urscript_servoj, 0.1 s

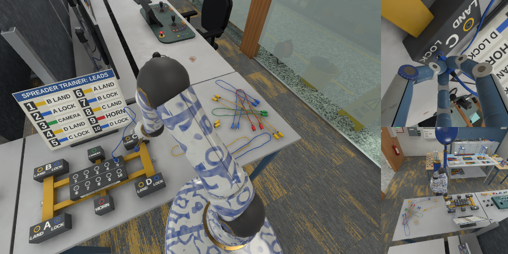R joints -32 39 -4 122 -11 -20 11, 528 262 881, 54 33 -78, 67 40 63, 4, tips 0 -5 144, 12 3 146, -11 4 147. Torso joints 570. Base. Camera 10 134 1584, 56 -13 -81, -23 -97 0
servoj([-0.5606, 0.6777, -0.0762, 2.1327, -0.1925, -0.3531, 0.1862])
rq_move(248)
set_thumb([0.000, -0.005, 0.144])
set_index([0.012, 0.003, 0.146])
set_middle([-0.011, 0.004, 0.147])
set_torso([0.570])
set_base([0.000, 0.000, 0.0000])

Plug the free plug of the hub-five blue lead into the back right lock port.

servoj([-0.5608, 0.6900, -0.0773, 2.1301, -0.1908, -0.3612, 0.1850])
rq_move(255)
set_thumb([0.000, -0.001, 0.142])
set_index([-0.006, -0.002, 0.137])
set_middle([0.006, -0.003, 0.137])
